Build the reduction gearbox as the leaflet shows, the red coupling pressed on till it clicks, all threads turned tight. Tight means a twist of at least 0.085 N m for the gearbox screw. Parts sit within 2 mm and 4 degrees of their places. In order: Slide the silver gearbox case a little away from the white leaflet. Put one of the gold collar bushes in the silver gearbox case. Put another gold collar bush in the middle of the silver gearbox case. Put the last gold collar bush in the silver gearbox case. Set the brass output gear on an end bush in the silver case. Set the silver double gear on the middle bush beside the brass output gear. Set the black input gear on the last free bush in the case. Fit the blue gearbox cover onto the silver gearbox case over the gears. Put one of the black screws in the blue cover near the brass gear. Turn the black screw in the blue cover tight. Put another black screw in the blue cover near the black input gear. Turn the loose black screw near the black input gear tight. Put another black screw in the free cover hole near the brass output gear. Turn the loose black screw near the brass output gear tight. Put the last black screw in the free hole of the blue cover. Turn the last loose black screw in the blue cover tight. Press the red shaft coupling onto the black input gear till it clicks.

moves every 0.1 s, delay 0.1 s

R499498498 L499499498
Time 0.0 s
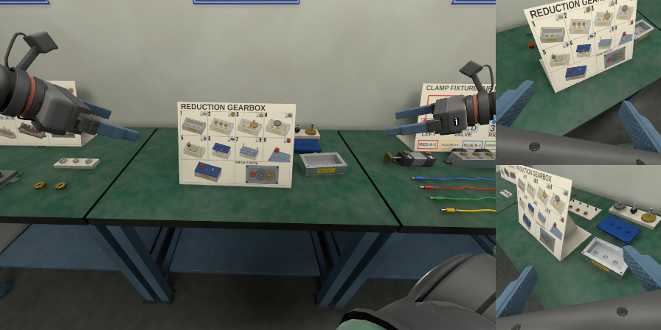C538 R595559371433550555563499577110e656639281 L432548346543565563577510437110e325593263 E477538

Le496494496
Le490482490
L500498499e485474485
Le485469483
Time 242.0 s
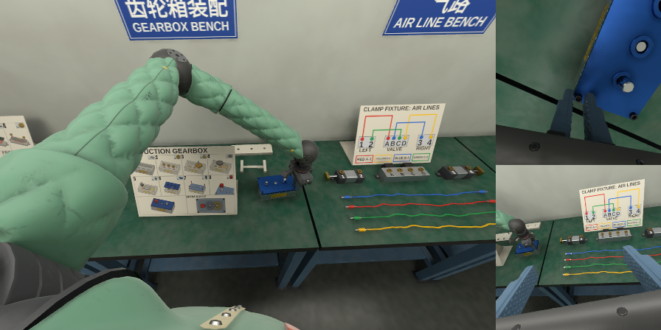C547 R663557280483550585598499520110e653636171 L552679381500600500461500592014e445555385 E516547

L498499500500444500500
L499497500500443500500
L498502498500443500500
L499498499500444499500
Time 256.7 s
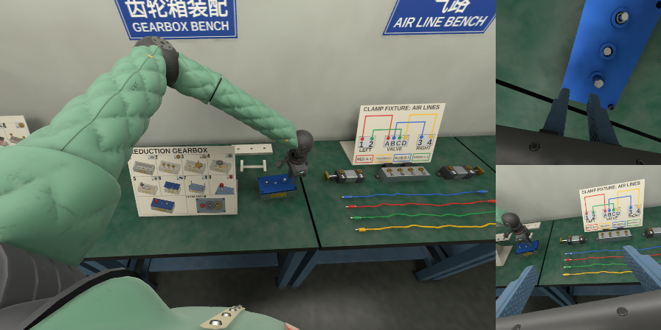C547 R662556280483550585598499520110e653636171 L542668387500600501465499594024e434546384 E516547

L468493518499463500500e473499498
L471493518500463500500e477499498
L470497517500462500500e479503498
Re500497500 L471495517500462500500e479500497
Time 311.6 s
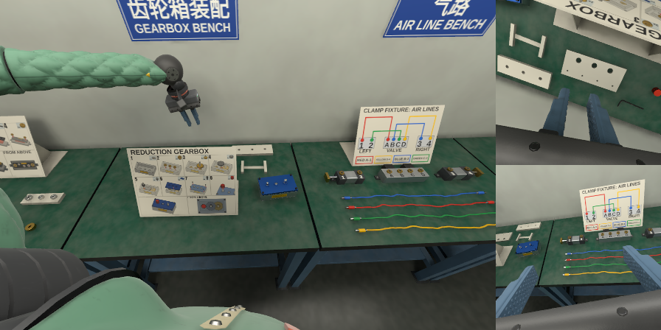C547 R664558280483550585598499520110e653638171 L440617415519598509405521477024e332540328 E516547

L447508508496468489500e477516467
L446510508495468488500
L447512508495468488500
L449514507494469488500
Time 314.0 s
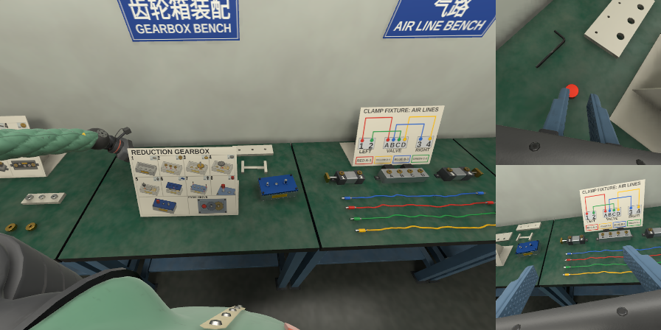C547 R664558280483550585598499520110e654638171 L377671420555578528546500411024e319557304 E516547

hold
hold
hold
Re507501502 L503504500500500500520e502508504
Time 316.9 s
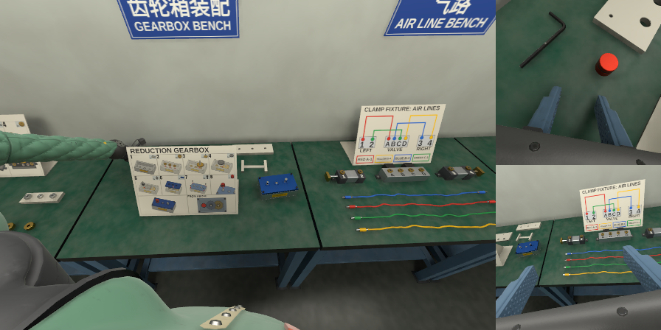C547 R664556280483550585598499520110e655636171 L385690423555579528546500411044e325564316 E516547

L522494492
L524496500
L523500506
L519500509
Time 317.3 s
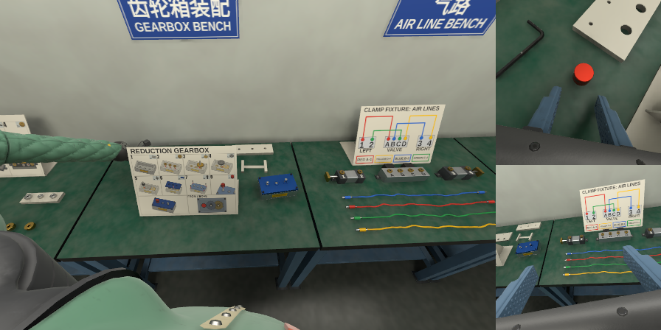C547 R664556280483550585598499520110e655637172 L394689421555579528546500411044e327563319 E516547

L515500507
L513500505
L511500504
L507500502
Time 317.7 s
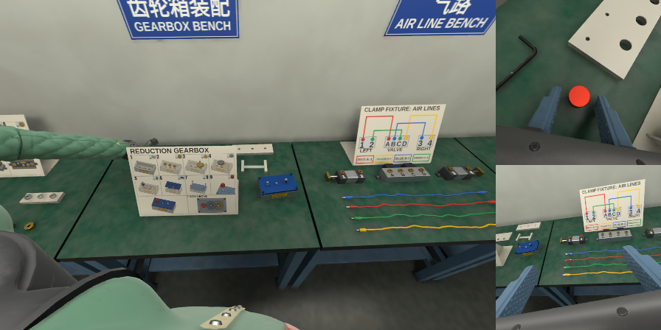C547 R664556280483550585598499520110e655637171 L400690424555579528546500411044e329564323 E516547

hold
hold
hold
L500498499500500500460
L500498499500500501460
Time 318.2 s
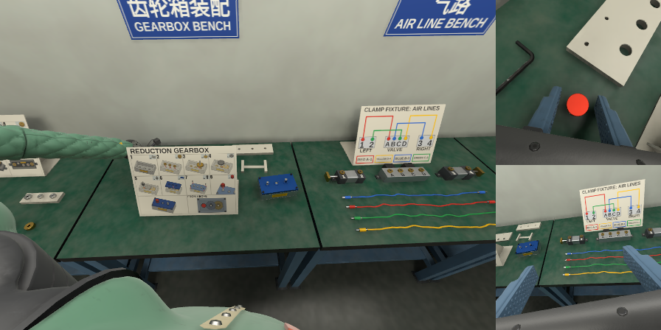C547 R664556280483550585598499520110e655637172 L401691425555579528546500411044e330564324 E516547

L500498499500500501460
L501498499500500500475
hold
hold
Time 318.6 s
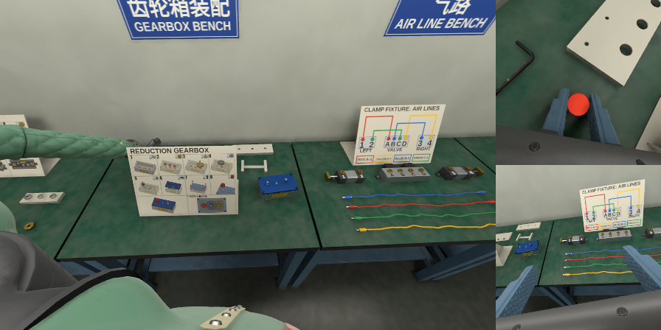C547 R664556280483550585598499520110e655637172 L401691425555579528546500411025e330564324 E516547

L500494499
L500487499
L499478499
L496469499
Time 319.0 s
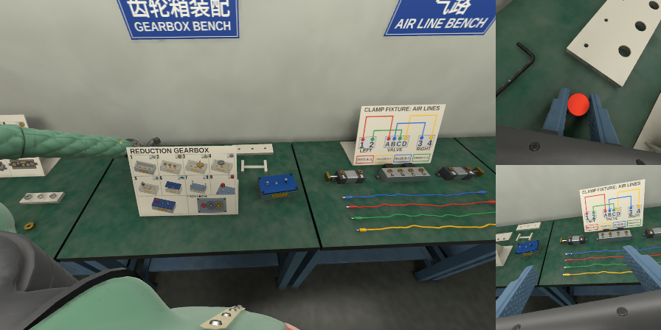C547 R664556280483550585598499520110e655637171 L401688425555579528546500411025e329562322 E516547

L495459501
L495449503
L499443505
L504442507
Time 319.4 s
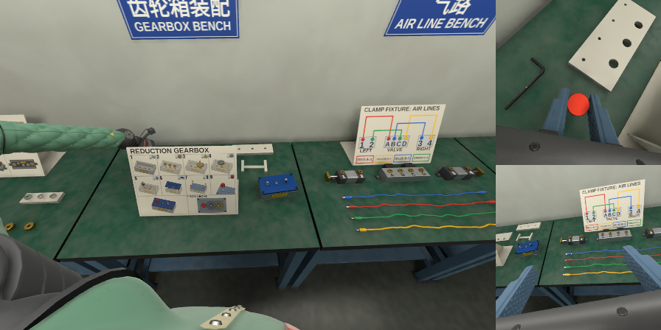C547 R664556280483550585598499520110e655637172 L399670426555579528546500411025e323556314 E516547

L513445508
L522446508
L530449505
L535453501
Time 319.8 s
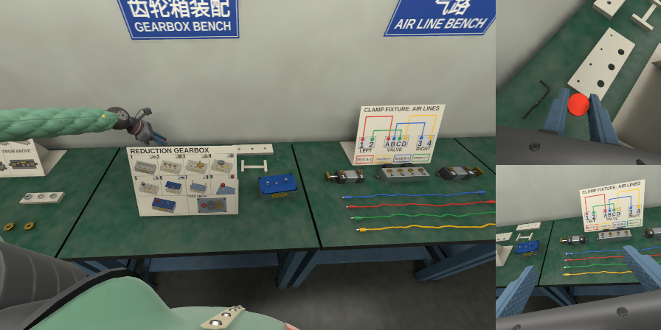C547 R664556280483550585598499520110e655636172 L405648430555579528546500411025e322553311 E516547

L540456499
L544461495
L547467492500499501500
L550469489499498502500e512488520
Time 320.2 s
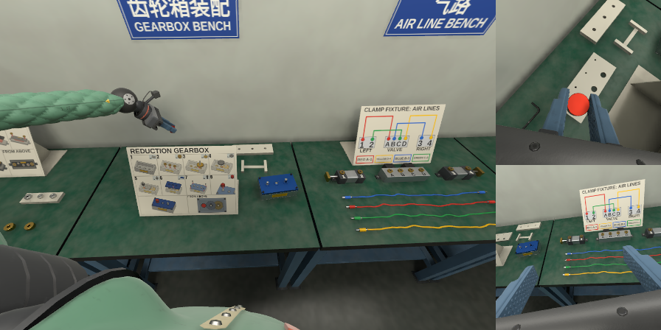C547 R664556280483550585598499520110e655637172 L421632429554579528546500411025e324550315 E516547

L550473486498498503500e515486524
L549477485497497504500e516484525
L551480483497496506500e520484530
L552483481497495506500e524482533
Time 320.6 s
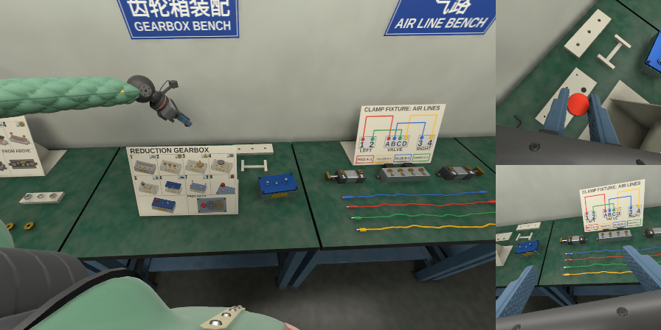C547 R664556280483550585598499520110e655636172 L442621424549583528550500413025e329543324 E516547

L551488479497495505500e525483533
L551490479497496504500e528483534
L551493478498496503500e531484535
L552497478498495502500e535485537
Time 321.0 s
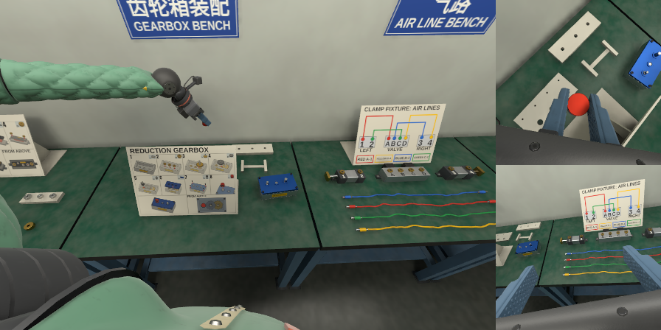C547 R664556280483550585598499520110e655636172 L463616416541587527555500417025e339536336 E516547

L552502476499495501500e536489536
L551505475500496501500e539490536
L550510475500496500500
L548513476501495499500
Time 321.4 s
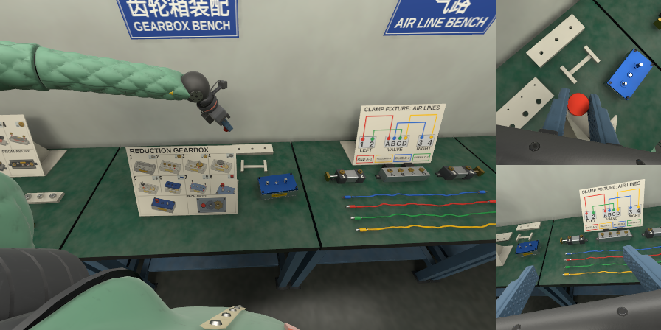C547 R664556280483550585598499520110e655636172 L485618407537588529561501421025e353532350 E516547

L546519475502495498500e540507533
L543523474502495497500e540512531
L540528475503495496500e536521528
L537533474504496495500e537529526
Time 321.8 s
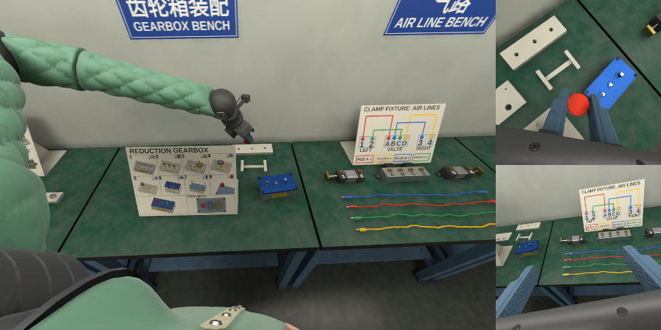C547 R664556280483550585598499520110e654636171 L502626398537587533566501425025e365535360 E516547

L532538476504496495500e531538522
L525541479504495495500e527543518
L517548481505496495500e522549512
L509549485505497495500e517546507
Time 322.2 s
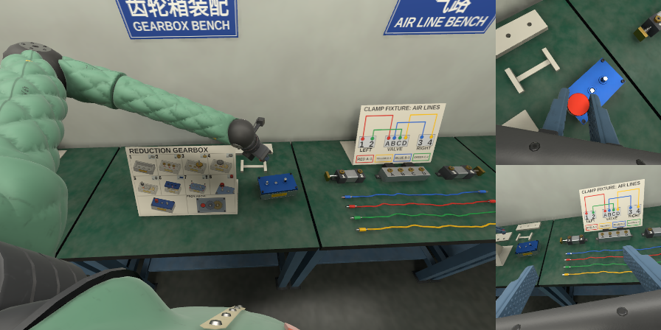C547 R663556280483550585598499520110e654636171 L517644388540582541572500430025e379554370 E516547

L502547489503498497500
L497542493501498498500
L496525497501499499500
hold
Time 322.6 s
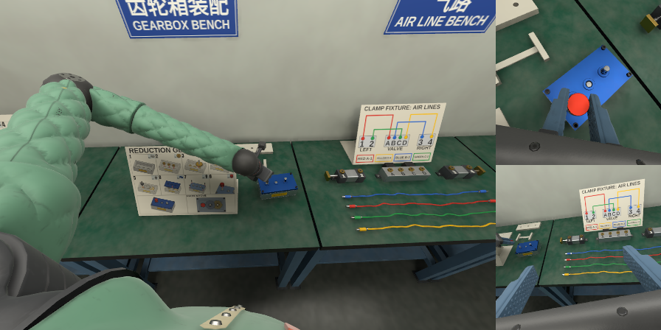C547 R663556280483550585598499520110e654636171 L519662384541579545574500432025e381569369 E516547

hold
L499498499
hold
hold
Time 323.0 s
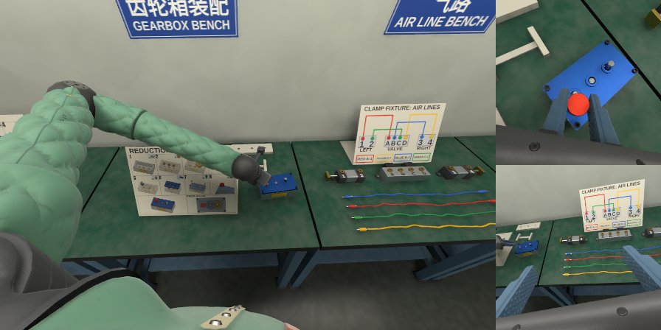C547 R663556280483550585598499520110e654636172 L518664383542579546574500432025e381569369 E516547

hold
L497500501e503496502
Le502496502
hold
hold
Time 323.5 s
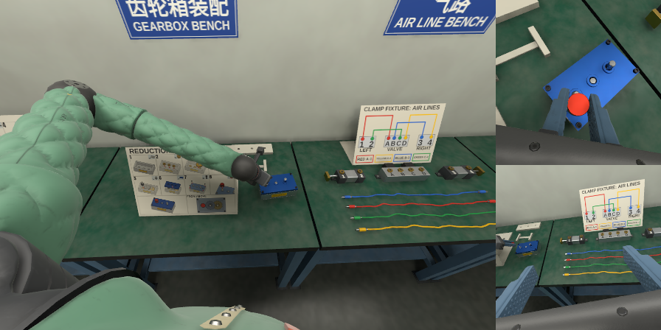C547 R663556280483550585598499520110e654636171 L518665384542579546574500432025e381569369 E516547

hold
L502504503
L506509506
L509512509
